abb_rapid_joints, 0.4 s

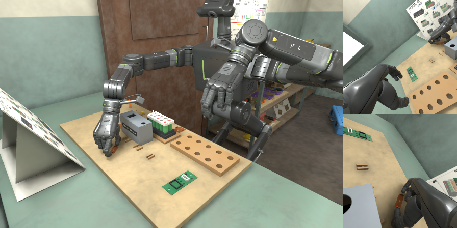R joints 99 14 -94 61 84 -50 12, 676 -4 15, -1 -1 -100, 79 61 -1, 29, tips 16 17 107, 16 77 108, 6 43 74, -10 40 66, -21 39 60. L joints 123 67 -86 117 82 -85 49, 483 285 211, 0 0 -100, -100 1 0, 53, tips 15 -12 125, 24 -81 126, 6 -81 125, -10 -40 66, -21 -39 59. Torso joints 176. Base. Camera 952 608 468, -61 -67 -43, -74 68 -1
T_ROB_R: MoveAbsJ [98.7,14.4,-94.3,61.3,84.0,-49.6,11.8], vmax, fine, tool0;
T_ROB_R: g_MoveTo 28.7;
T_ROB_R: Set_thumb [16.1,16.7,106.9];
T_ROB_R: Set_index [15.9,77.3,107.8];
T_ROB_R: Set_middle [6.1,43.4,74.1];
T_ROB_R: Set_ring [-9.7,40.5,66.0];
T_ROB_R: Set_little [-21.4,39.0,59.6];
T_ROB_L: MoveAbsJ [123.4,67.3,-85.7,117.1,81.7,-84.6,49.4], vmax, fine, tool0;
T_ROB_L: g_MoveTo 53.1;
T_ROB_L: Set_thumb [14.9,-12.4,124.8];
T_ROB_L: Set_index [23.8,-80.5,125.7];
T_ROB_L: Set_middle [6.1,-80.6,125.3];
T_ROB_L: Set_ring [-10.1,-40.0,66.0];
T_ROB_L: Set_little [-21.5,-38.8,59.5];
Set_torso [175.7];
Set_base [0.0,0.0,0.0];

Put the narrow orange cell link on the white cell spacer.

T_ROB_R: MoveAbsJ [99.0,14.5,-94.1,61.4,84.1,-50.1,11.8], vmax, fine, tool0;
T_ROB_R: g_MoveTo 20.2;
T_ROB_R: Set_thumb [17.1,22.7,106.9];
T_ROB_R: Set_index [16.9,72.4,107.9];
T_ROB_R: Set_middle [6.1,43.4,74.5];
T_ROB_R: Set_ring [-9.7,40.5,66.3];
T_ROB_R: Set_little [-21.1,39.0,59.9];
T_ROB_L: g_MoveTo 53.7;
T_ROB_L: Set_thumb [14.8,-12.5,124.8];
T_ROB_L: Set_index [23.8,-80.7,125.7];
T_ROB_L: Set_middle [6.0,-80.7,125.3];
T_ROB_L: Set_ring [-10.1,-39.8,66.1];
T_ROB_L: Set_little [-21.2,-38.9,59.5];
Set_base [-0.1,0.0,0.0];
